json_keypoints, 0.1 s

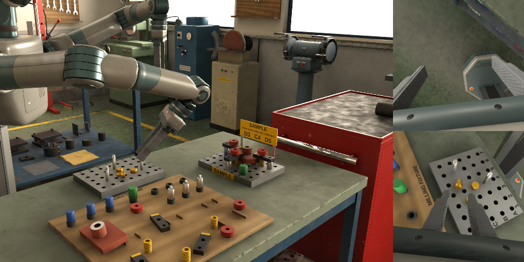R 567 -273 98, -64 -15 -75, -23 97 1, 36. L 556 260 273, 0 0 -100, 0 -100 0, 128. Base. Camera 784 -1407 540, -4 95 -31, 100 5 1
{"right": {"points": [643.8, -255.4, 188.0, 573.4, -300.5, 97.4, 560.4, -246.2, 97.7]}, "left": {"points": [556.4, 260.2, 392.5, 556.1, 186.3, 272.5, 556.0, 334.3, 272.6]}, "base": [0.0, 0.0, 0.000]}

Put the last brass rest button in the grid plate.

{"right": {"points": [638.2, -255.9, 163.5, 561.6, -302.6, 79.0, 548.6, -248.4, 79.2]}, "left": {"points": [556.1, 260.5, 392.5, 555.9, 186.5, 272.5, 555.8, 334.5, 272.5]}, "base": [0.0, 0.1, 0.000]}
